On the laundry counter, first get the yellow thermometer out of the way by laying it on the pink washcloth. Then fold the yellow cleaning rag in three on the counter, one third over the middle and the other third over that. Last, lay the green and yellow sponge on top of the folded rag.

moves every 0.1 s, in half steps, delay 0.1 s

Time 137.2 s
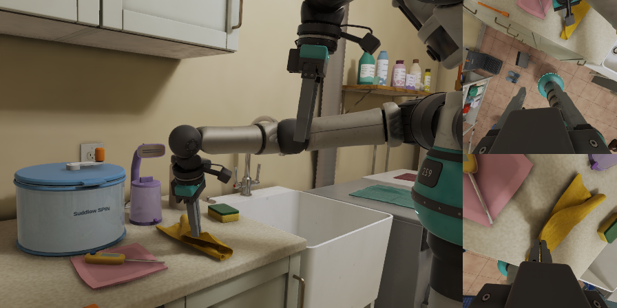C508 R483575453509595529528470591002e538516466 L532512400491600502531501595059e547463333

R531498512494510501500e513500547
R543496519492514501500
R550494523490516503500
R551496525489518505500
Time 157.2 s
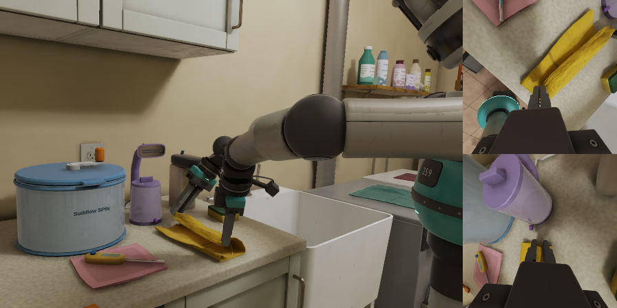C508 R462577498443581491561550561011e564517506 L501578450490593534485465592001e530505370

R491510491504500498500 L498506486525476493500
R490510490505500496500 L495508486522478496500
R489510487506500495500 L492510487521480498500
R488510489507500493503 L491510489517484500500
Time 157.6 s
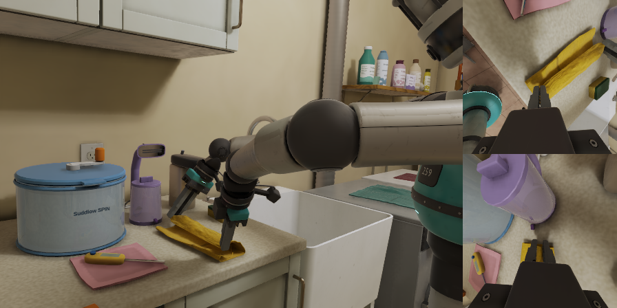C508 R461579495444583493562547563011e561518504 L500580447486587548469451581001e530507359

R491508491505500494500 L491508489513488499500
R496504495504500495497
hold
hold
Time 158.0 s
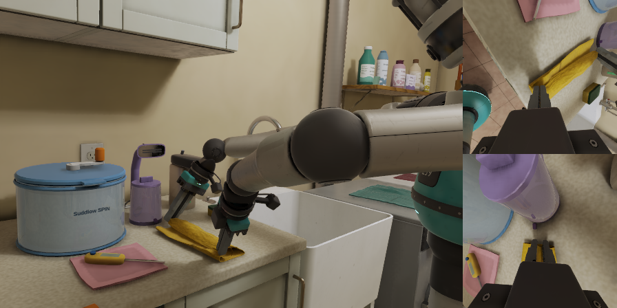C508 R459581494448585496564542564011e557518500 L499581446483583553463445575001e530509353

R500500500 L500500500
R498500499499500502500
R498500496491500509500 L498500499500498500500
R496500495483500517503 L498500499503498500500
R495498494476500522500 L498500499
